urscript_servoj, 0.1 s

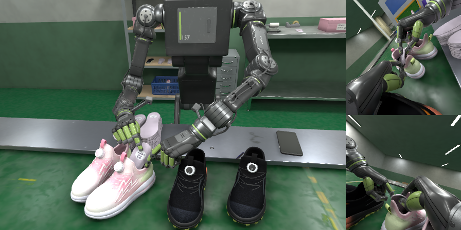R joints 10 16 -11 90 73 -16 -34, 590 -147 102, 62 51 -60, 70 -1 71, 0, tips 14 41 124, 17 53 125, 7 45 63, -10 43 56, -22 42 51. L joints 58 6 -66 46 92 -39 -49, 610 -62 48, 10 -24 -97, -42 87 -26, 0, tips 33 -78 95, 30 -108 122, 5 -40 64, -10 -38 59, -22 -38 54. Torso joints 442. Camera 1147 40 513, -88 -13 -46, -13 99 -3
servoj([0.1710, 0.2825, -0.1887, 1.5651, 1.2777, -0.2792, -0.5903]) # right
rq_move(255) # right
set_thumb([0.014, 0.041, 0.124]) # right
set_index([0.017, 0.053, 0.125]) # right
set_middle([0.007, 0.045, 0.063]) # right
set_ring([-0.010, 0.043, 0.056]) # right
set_little([-0.022, 0.042, 0.051]) # right
servoj([1.0185, 0.1134, -1.1528, 0.8047, 1.5998, -0.6845, -0.8532]) # left
rq_move(255) # left
set_thumb([0.033, -0.078, 0.095]) # left
set_index([0.030, -0.108, 0.122]) # left
set_middle([0.005, -0.040, 0.064]) # left
set_ring([-0.010, -0.038, 0.059]) # left
set_little([-0.022, -0.038, 0.054]) # left
set_torso([0.442])

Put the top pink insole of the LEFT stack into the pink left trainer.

servoj([0.1745, 0.3068, -0.2227, 1.5506, 1.3869, -0.2339, -0.6924]) # right
set_thumb([0.021, 0.068, 0.111]) # right
set_index([0.022, 0.026, 0.111]) # right
set_ring([-0.011, 0.043, 0.056]) # right
set_little([-0.022, 0.041, 0.051]) # right
servoj([1.0256, 0.0988, -1.1761, 0.7768, 1.5777, -0.6972, -0.8359]) # left
set_thumb([0.033, -0.079, 0.095]) # left
set_index([0.028, -0.094, 0.126]) # left
set_middle([0.006, -0.041, 0.064]) # left
set_little([-0.021, -0.038, 0.054]) # left
